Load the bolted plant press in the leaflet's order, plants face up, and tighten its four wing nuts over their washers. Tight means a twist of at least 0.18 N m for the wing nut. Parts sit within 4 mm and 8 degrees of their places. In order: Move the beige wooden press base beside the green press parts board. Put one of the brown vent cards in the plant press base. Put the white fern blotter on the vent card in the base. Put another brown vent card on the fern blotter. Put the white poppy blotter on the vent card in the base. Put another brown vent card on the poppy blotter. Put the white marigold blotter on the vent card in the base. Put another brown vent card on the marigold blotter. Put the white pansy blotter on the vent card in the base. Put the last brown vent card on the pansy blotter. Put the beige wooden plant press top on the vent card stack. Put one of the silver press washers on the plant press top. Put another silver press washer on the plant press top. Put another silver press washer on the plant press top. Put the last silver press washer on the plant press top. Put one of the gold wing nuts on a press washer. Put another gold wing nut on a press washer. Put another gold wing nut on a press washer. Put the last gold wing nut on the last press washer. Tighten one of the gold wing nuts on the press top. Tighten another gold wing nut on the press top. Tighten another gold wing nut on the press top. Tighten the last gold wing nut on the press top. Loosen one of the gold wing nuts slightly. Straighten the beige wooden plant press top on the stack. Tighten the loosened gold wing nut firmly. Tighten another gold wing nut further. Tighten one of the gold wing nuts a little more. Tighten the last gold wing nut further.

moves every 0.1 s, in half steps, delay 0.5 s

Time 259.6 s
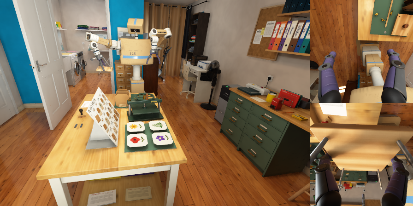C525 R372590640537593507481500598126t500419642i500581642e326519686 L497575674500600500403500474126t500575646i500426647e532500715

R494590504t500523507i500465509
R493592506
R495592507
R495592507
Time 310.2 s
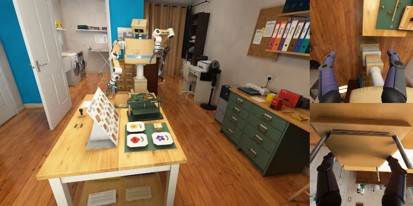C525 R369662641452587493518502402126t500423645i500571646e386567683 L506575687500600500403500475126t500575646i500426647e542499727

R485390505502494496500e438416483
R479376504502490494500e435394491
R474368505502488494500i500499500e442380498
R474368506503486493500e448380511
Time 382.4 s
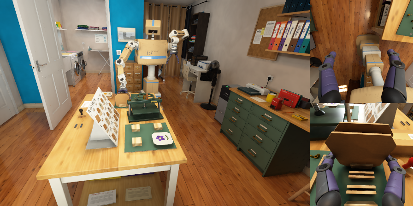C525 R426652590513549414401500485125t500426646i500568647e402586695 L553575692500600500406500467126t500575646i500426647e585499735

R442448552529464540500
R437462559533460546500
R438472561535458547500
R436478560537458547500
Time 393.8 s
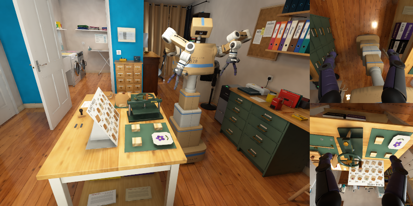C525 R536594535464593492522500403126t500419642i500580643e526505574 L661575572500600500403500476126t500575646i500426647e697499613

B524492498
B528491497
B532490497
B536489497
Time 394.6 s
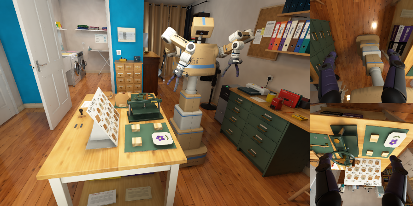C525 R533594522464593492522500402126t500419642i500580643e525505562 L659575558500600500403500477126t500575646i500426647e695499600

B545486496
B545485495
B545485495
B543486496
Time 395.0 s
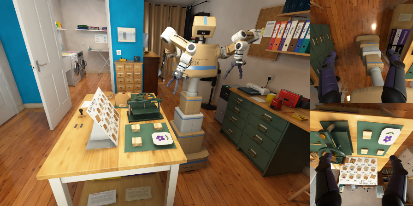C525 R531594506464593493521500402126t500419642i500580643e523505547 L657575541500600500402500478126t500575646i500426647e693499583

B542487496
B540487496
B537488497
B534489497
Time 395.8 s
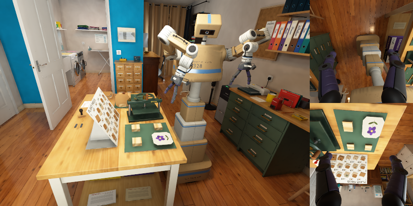C525 R524594471464593494518500402126t500419642i500580643e517505512 L651575503500600500402500480126t500575646i500426647e689499544

B512496499
B507498499
hold
hold
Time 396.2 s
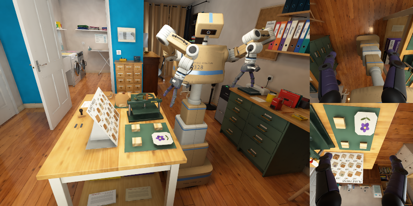C525 R522595458464593494517500402126t500419642i500580643e515505498 L649575489500600500402500481126t500575646i500426647e687499528

hold
R499522502
R497552501
R496588500
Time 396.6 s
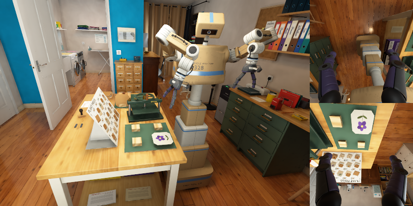C525 R521594455464593494517500401126t500419642i500580643e514505494 L648575486500600500402500481126t500575646i500426647e686499524

R496612500
R495628502
R497628503497500501500e506600474
R497626503e508610480
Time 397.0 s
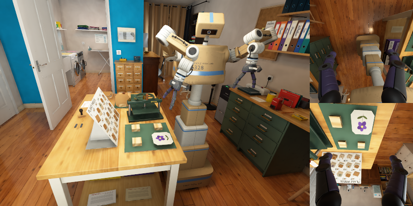C525 R521600455463593494517501401126t500419642i500580643e514508492 L649575486500600500402500481126t500575646i500426647e686499524

R497620503498500499500e505614489
R497602503e501604498
R497580503e506582500
R498552504e507552503
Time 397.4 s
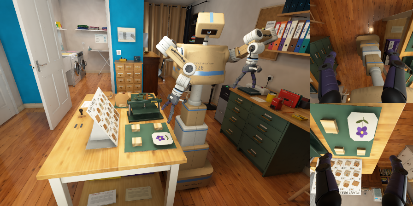C525 R520621455463593495517501401126t500419642i500580643e515520488 L648575486500600500402500481126t500575646i500426647e686499524

R501532503e508536501
R501512503
R501502503
hold
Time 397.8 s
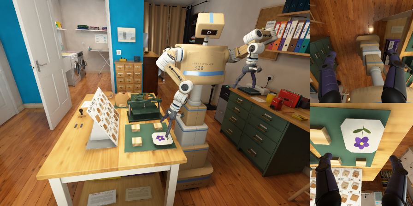C525 R519646454463593495516501401126t500419642i500580643e516545486 L648575486500600500402500481126t500575646i500426647e686499524

hold
hold
R501512503
R499528502
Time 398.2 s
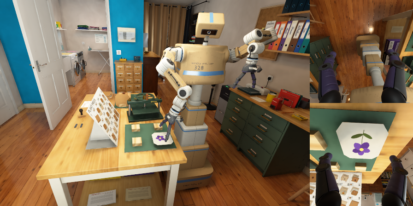C525 R519651454463593494517500401126t500419642i500580643e517549486 L648575486500600500402500481126t500575646i500426647e686499524

R499540502e512542507
R498540504
R498534504
R501522503498500499500t500508504i500494504
R501510503t500514504i500488504
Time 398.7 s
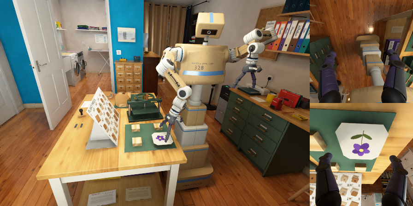C525 R519653454463593494517500401126t500419642i500580643e517550486 L648575486500600500402500481126t500575646i500426647e686499524

Ri500487503
Rt500501500i500498501
Rt500500501i500493503
Rt500505503i500485506
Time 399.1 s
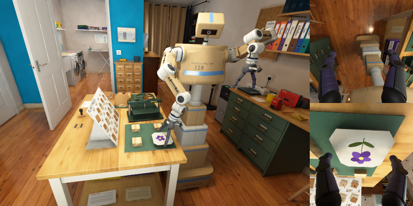C525 R518661454463593494517500401126t500419643i500580643e519557487 L648575486500600500402500481126t500575646i500426647e686499524

Rt500509503i500483505
Rt500512504i500484504
Rt500514504i500484503
hold
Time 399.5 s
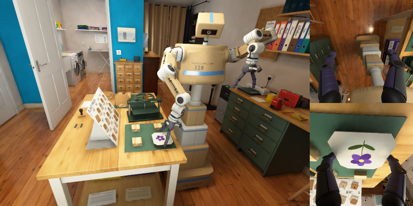C525 R518662454464593494517500401126t500427646i500573646e519558488 L648575486500600500402500481126t500575646i500426647e686499524

R501496503i500483503
R498490504
R493480506500502500500
R466462521500506500500
R437448537500508500500
R410450550500510500500
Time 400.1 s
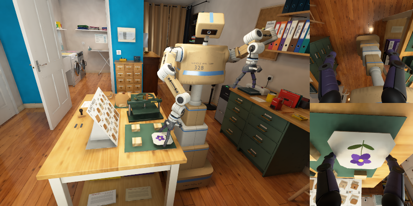C525 R518662454464593494516500401125t500428646i500570647e519558488 L649575486500600500402500481126t500575646i500426647e686499524

R394460558500510500500
R389468560502510501500e404468545
R388470562502510501500e409472553
R391470561502510501500e411474563
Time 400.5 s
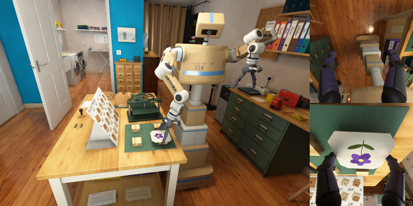C525 R512655458463593495513500401125t500428647i500570647e510553489 L649575486500600500402500481126t500575646i500426647e686499524

R393470560499508502500e421476567
R407472553499506502500e434484566
R429476542e450494558
R454482529502502501500e469500539
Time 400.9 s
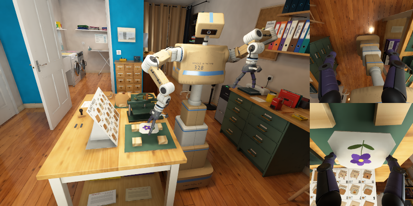C525 R492649468463593497507500400125t500428647i500570647e493548495 L648575486500600500402500481126t500575646i500426647e686499524

R477488514e485502520
R493494506
hold
hold
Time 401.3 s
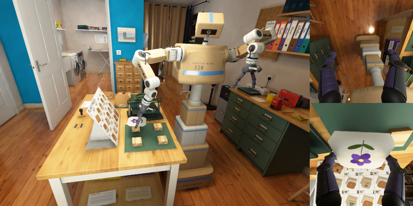C525 R470644480463593499502499400125t500428647i500570647e473542513 L648575486500600500402500481126t500575646i500426647e686499524

hold
hold
B500505500
R501496503 B501514500
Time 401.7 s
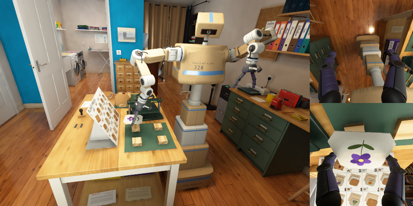C525 R467643481463593499502500400125t500428647i500570647e471543516 L649575486500600500402500481126t500575646i500426647e686499524

B501525500
B501536500
B500545499
B501554499
B501560500
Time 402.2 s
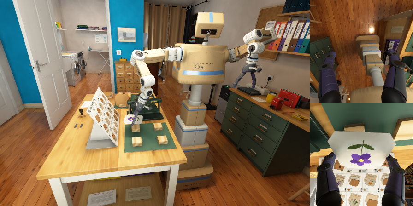C525 R468643482463593499502500400125t500428647i500570647e473543516 L650575486501600500402501481126t500575646i500426647e689499525

B501567500
B501569499
B501572499
B501572499
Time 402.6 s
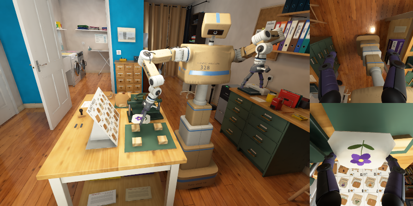C525 R483643484462593499502500400125t500428647i500570647e485542518 L665575489500600500402500481126t500575646i500426647e701499527

B501572500
B501569500
B500565500
B500557499
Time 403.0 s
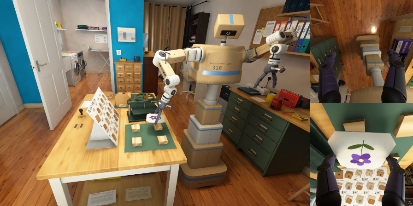C525 R509643489462593499502500400125t500428647i500570647e510543523 L691575493500600500402500482126t500575646i500426647e726499531

B501550499
B501542500
B500531500
B500521500
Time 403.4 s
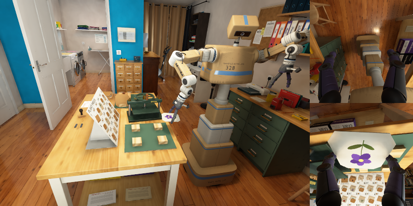C525 R541643495462593499501500400125t500428647i500570647e545543529 L723575499500600500402500482126t500575646i500426647e760499537

B500510500
B496503500
B487500501
B475500502
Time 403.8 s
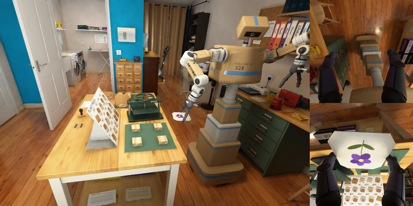C525 R558642498462593500501500400125t500428647i500570647e562543532 L740575502500600500402500482126t500575646i500426647e778499540

B464500503
B455500504
B445500505
B438499506
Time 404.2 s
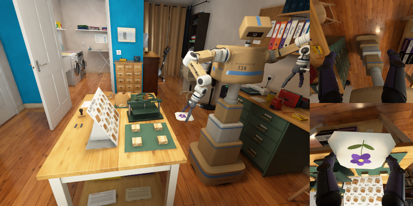C525 R560643499462593500501500400125t500428647i500570647e565543533 L742576503500600500402500482126t500575646i500426647e780499541

B432499507
B431500507
B428501507
B428500506
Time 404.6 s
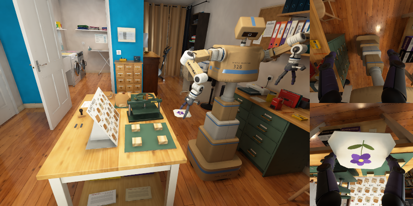C525 R558643516463593499503500400125t500428647i500570647e562543551 L740575522500600500402500481126t500575646i500426647e778499561

B432500506
B439500506
B445500505
B455500504
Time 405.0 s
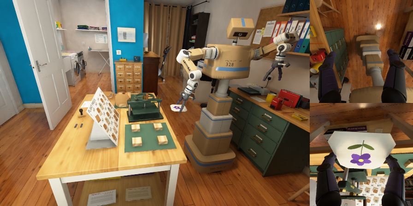C525 R554643541463593498504500400125t500428647i500570647e558543575 L736575550500600500402500479126t500575646i500426647e773499590

B464501503
B476501502
B487500501
B493499501
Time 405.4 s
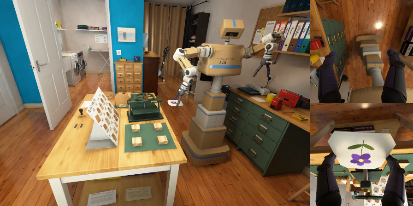C525 R551643562463593498506500400125t500428647i500570647e555543593 L732575574500600500403500477126t500575646i500426647e769499610

B491499501
B483499502
B475498502
B465497503
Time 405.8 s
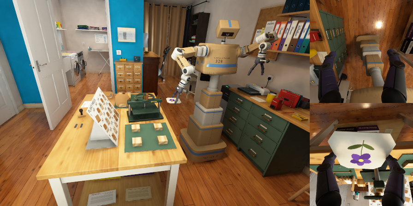C525 R549643574463593497507500400125t500428647i500570647e552543608 L730575588500600500403500476126t500575646i500426647e766499627

B457497503
B450496504
B443496504
B438495504
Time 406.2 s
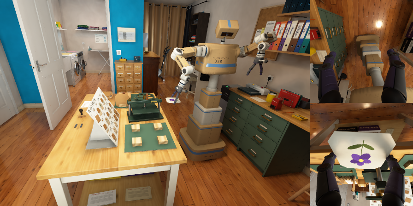C525 R547643579463593498507500400125t500428647i500570647e549543614 L729575593500600500403500476126t500575646i500426647e765499634

B433495505
B429494505
B426494506
B425494506
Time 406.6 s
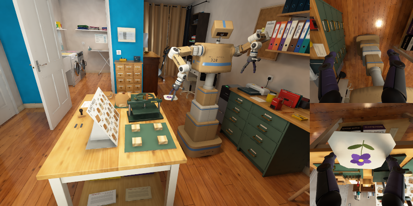C525 R543643594463593497508500400125t500428647i500570647e546543627 L724575610500600500403500475126t500575646i500426647e761499648

B424494506
B426495505
B427495505
B431495505
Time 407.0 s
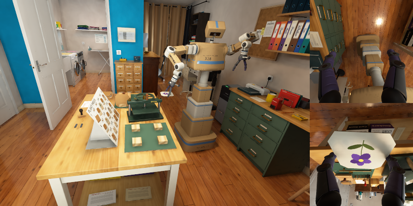C525 R535643619463593496509500400125t500428647i500570647e538543650 L716575637500600500403500474126t500575646i500426647e752499674

B434494505
B439495505
B446496504
B453497503
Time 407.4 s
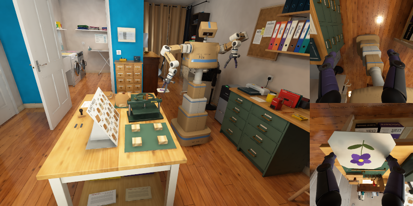C525 R527643645463593496511500401125t500428647i500570647e529543677 L707575667500600500404500472126t500575646i500426647e743499704

B460497503
B468497502
B476498502
B485499501
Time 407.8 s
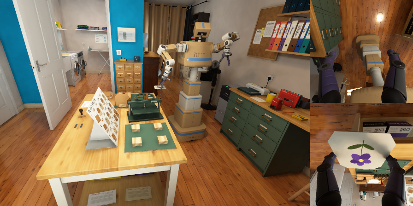C525 R518643671463593495513500401125t500428647i500570647e519543705 L698575695500600500404500471126t500575646i500426647e732499736

hold
hold
hold
hold
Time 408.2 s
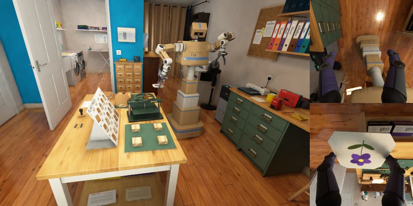C525 R514643683463593495513500401125t500428647i500570647e514543717 L694575708500600500405500470126t500575646i500426647e727499750

hold
hold
R501496503 B500497500
B499491500
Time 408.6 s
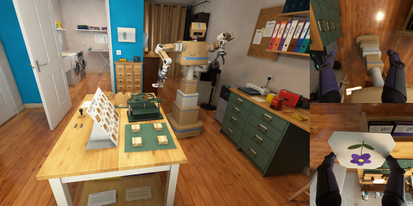C525 R513643684463593495513500401125t500428647i500570647e514543718 L694576709500600500405500470126t500575646i500426647e726499751

B498485501
B498479501
B498474501
B497469501
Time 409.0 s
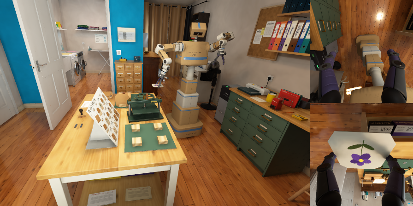C525 R513643684463593495513500401125t500428647i500570647e514543719 L693575709500600500405500470126t500575646i500426647e727499752

B496463502
B496458502
B496453502
B495448502
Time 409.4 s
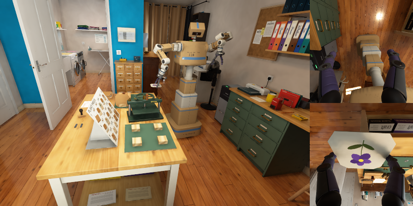C525 R507643682463593495513500401125t500428647i500570647e508543717 L687575708500600500405500470126t500575646i500426647e721499751

B494444503
B494441503
B494439502
B494436502
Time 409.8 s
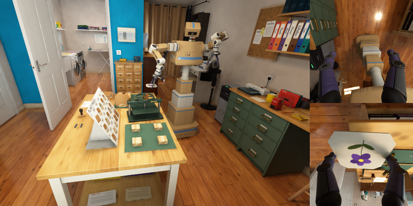C525 R490643678463593495514500401125t500428647i500570647e490543712 L670575705500600500405500469126t500575646i500426647e702499747

B494435503
B494433503
B494433503
B494432503
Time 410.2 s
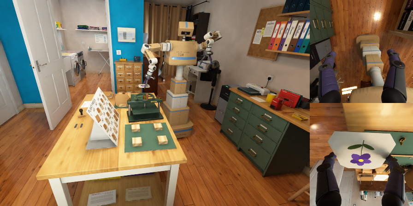C525 R470643673463593494515500401125t500428647i500570647e473543708 L650575701500600500405500469126t500575646i500426647e686499744

B494434503
B493433503
B494436503
B494438503
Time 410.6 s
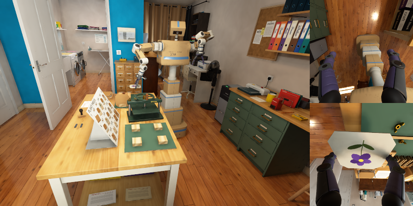C525 R445643666463593494515500401125t500428647i500570647e448543701 L624575695500600500405500468126t500575646i500426647e660499739

B494439503
B495443502
B495446502
B495451502
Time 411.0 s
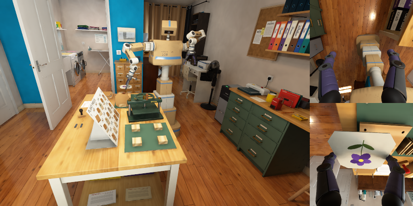C525 R416643657463593494516500401125t500428647i500570647e416543692 L595575689500600500406500467126t500575646i500426647e628499732

B496455502
B496460502
B497466501
B497471501
